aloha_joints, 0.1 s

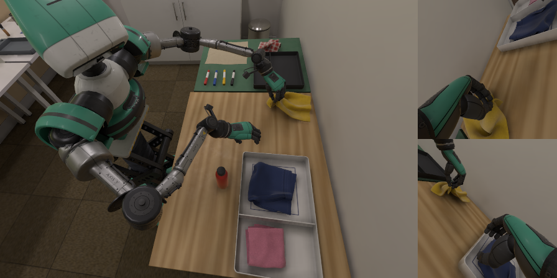R joints 82 37 -92 111 26 -59 72, 538 3 156, 25 9 -96, 90 34 27, 45, tips 15 17 125, 21 76 125, 4 76 126, -12 77 122, -27 79 109. L joints 73 48 -72 67 92 -44 -34, 658 283 110, 13 3 -99, -75 66 -8, 0, tips 15 -43 123, 21 -58 125, 4 -56 125, -13 -51 121, -28 -53 109. Torso joints 251. Base. Camera 530 -492 876, -17 55 -82, 98 15 -10
[1.272, 0.846, -1.254, 1.161, 1.614, -0.776, -0.600, 0.00, 0.015, -0.043, 0.123, 0.021, -0.058, 0.125, 0.004, -0.056, 0.125, -0.013, -0.051, 0.121, -0.028, -0.053, 0.109, 1.436, 0.640, -1.604, 1.933, 0.456, -1.026, 1.248, 0.46, 0.015, 0.017, 0.125, 0.021, 0.076, 0.125, 0.004, 0.076, 0.126, -0.012, 0.077, 0.122, -0.027, 0.079, 0.109, 0.251, 0.000, 0.000, 0.000]

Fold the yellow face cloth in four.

[1.309, 0.888, -1.270, 1.245, 1.597, -0.799, -0.504, 0.00, 0.017, -0.052, 0.119, 0.020, -0.049, 0.122, 0.004, -0.053, 0.124, -0.013, -0.051, 0.121, -0.028, -0.053, 0.109, 1.426, 0.659, -1.606, 1.956, 0.424, -1.013, 1.261, 0.47, 0.015, 0.016, 0.124, 0.021, 0.076, 0.125, 0.004, 0.076, 0.126, -0.012, 0.077, 0.122, -0.027, 0.079, 0.109, 0.251, 0.000, 0.000, 0.000]
